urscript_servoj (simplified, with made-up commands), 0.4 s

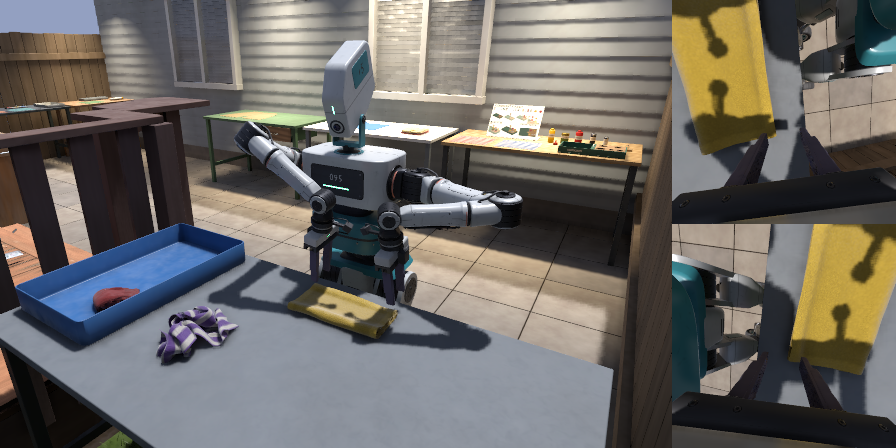R joints 121 -5 -117 108 -56 63 1, 275 23 66, -11 -13 -98, 99 3 -11, 58. L joints 97 74 -100 137 -83 93 -26, 267 287 67, -17 4 -98, -98 -4 17, 58. Torso joints 307. Base. Camera 1315 779 739, -77 -52 -37, -55 83 -1
right: servoj([2.1104, -0.0896, -2.0351, 1.8817, -0.9814, 1.0993, 0.0243])
right: rq_move(140)
left: servoj([1.6890, 1.2902, -1.7414, 2.3832, -1.4562, 1.6211, -0.4460])
left: rq_move(139)
set_torso([0.307])
set_base([0.000, 0.000, 0.0000])

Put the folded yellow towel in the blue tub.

right: servoj([2.1475, 0.0139, -1.9902, 1.8362, -0.9949, 1.1395, -0.0638])
right: rq_move(128)
left: servoj([1.7489, 1.2692, -1.6442, 2.3036, -1.4114, 1.6545, -0.4979])
left: rq_move(129)
set_base([0.000, 0.000, -0.0005])
